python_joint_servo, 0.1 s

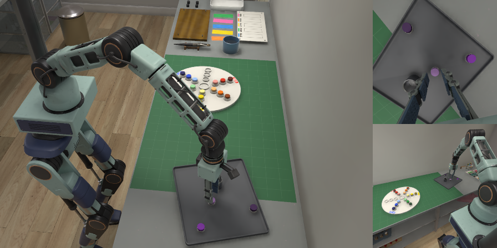R joints 21 56 -4 72 5 50 -4, 605 -248 885, 4 -1 -100, -37 -93 -1, 35. Torso joints 402. Base. Camera 585 -940 1867, -7 72 -69, 99 10 0
arm.servo_j([0.371, 0.971, -0.066, 1.261, 0.080, 0.868, -0.078])
arm.gripper.move(0.035)
torso.move(0.402)
base.move(0.000, 0.000, 0.000)

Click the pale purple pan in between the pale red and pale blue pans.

arm.servo_j([0.371, 1.006, -0.064, 1.255, 0.082, 0.839, -0.078])
